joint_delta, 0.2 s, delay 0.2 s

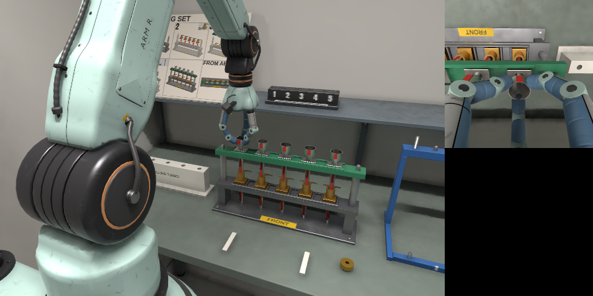R joints 2 22 105 0 48 -62, 480 -14 228, 1 0 -100, 50 87 1, 21, tips 0 -18 145, 16 9 145, -17 9 146. Torso joints 315. Base. Camera -235 -282 558, 82 37 -42, 40 -92 -3

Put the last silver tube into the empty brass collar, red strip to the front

R500502500499498501502t500497500i502502500m498501500
